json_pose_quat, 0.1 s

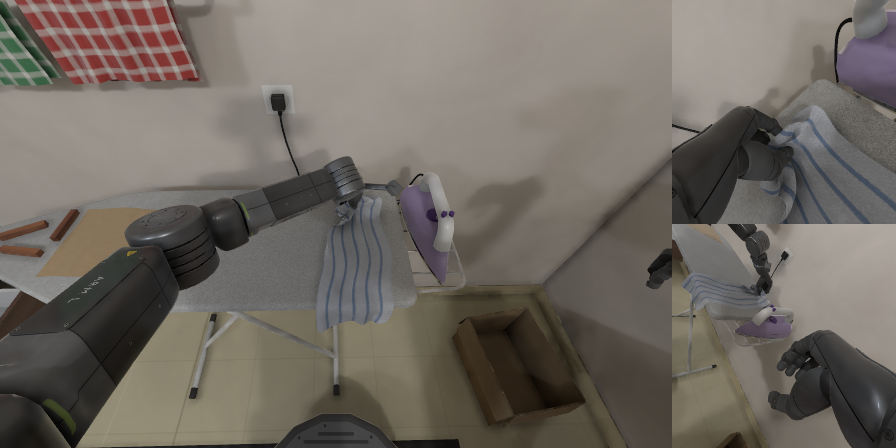R 281 -499 1081, 20 17 -96, 74 62 27, 29, tips 15 25 125, 21 69 125, 4 69 125, -12 69 122, -28 71 109. L 617 -45 918, 6 0 -100, -99 14 -6, 0, tips 20 -52 120, 22 -65 125, 5 -41 121, -12 -51 122, -28 -53 109. Base. Head 0 49. Camera 69 -4 1478, 66 0 -75, 0 -100 0
{"right": {"position": [0.281, -0.499, 1.081], "rotation": [0.057, 0.421, 0.897, 0.122], "gripper": 0.029, "thumb": [0.015, 0.025, 0.125], "index": [0.021, 0.069, 0.125], "middle": [0.004, 0.069, 0.125], "ring": [-0.012, 0.069, 0.122], "little": [-0.028, 0.071, 0.109]}, "left": {"position": [0.617, -0.045, 0.918], "rotation": [0.021, -0.656, 0.754, -0.020], "gripper": 0.000, "thumb": [0.020, -0.052, 0.120], "index": [0.022, -0.065, 0.125], "middle": [0.005, -0.041, 0.121], "ring": [-0.012, -0.051, 0.122], "little": [-0.028, -0.053, 0.109]}, "base": [0.000, 0.000, 0.000], "head": [0.000, 0.851]}

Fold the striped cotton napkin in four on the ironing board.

{"right": {"rotation": [0.058, 0.421, 0.897, 0.122], "thumb": [0.015, 0.024, 0.125], "middle": [0.004, 0.069, 0.126]}, "left": {"thumb": [0.020, -0.076, 0.104], "index": [0.020, -0.044, 0.118], "middle": [0.005, -0.037, 0.119]}, "head": [0.003, 0.851]}
